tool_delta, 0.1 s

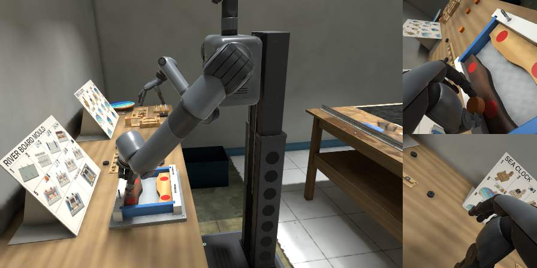R -274 394 1504, 0 100 0, -99 0 -15, 96, tips 17 -13 122, 29 106 123, 6 107 125, -18 107 121. L -251 504 823, -24 97 -5, 21 1 -98, 13, tips 16 -26 123, 25 -66 125, 6 -45 63, -14 -42 57. Base. Camera 590, -1 36 93, 100 2 0

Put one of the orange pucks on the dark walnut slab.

R500500500t500500500 L503500511500499500487t502491498i499509498m500500501r500500500 B500500500
